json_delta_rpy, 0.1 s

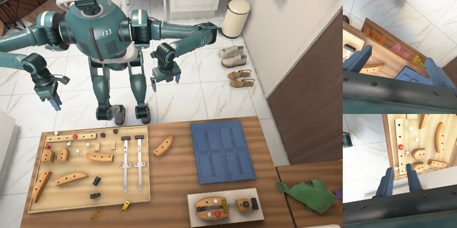R 418 -159 996, 29 1 -96, 94 19 29, 27. L 317 321 980, -1 0 -100, -38 92 0, 110. Base. Camera 884 302 1756, -46 4 -89, 6 100 2

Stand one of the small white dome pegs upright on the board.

{"right": {"position": {"x": 1.1, "y": -10.4, "z": -11.7}, "rotation": {"roll": 3.8, "pitch": -1.6, "yaw": -9.2}}}
